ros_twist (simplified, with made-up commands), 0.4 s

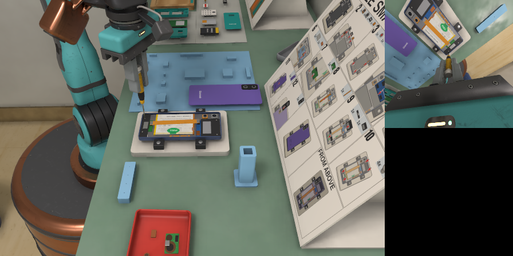R 359 -209 976, 0 0 -100, -15 -99 0, 15. Camera 679 -702 1364, -30 69 -66, 93 37 -3

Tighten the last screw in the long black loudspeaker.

twist: {linear: {x: -0.001, y: 0.001, z: 0.000}, angular: {x: 0.01, y: -0.02, z: -0.09}}
gripper: {position: 0.000}
